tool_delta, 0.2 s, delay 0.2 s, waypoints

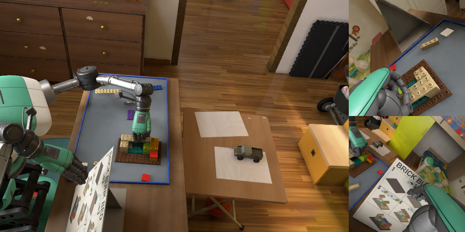R -242 789 504, 0 100 0, 100 0 3, 96, tips 15 -12 123, 21 106 124, 4 106 125, -13 107 122, -28 104 102. L -46 987 822, 1 100 5, 1 -5 100, 0, tips 17 -41 104, 20 -51 106, 7 -44 66, -10 -40 59, -21 -40 53. Base. Camera 1821, 8 71 70, 99 -11 0

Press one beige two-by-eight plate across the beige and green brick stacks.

R501502499 L500503486506502500508t500511504i498488502m499499504r500501504l500501506 B500500500
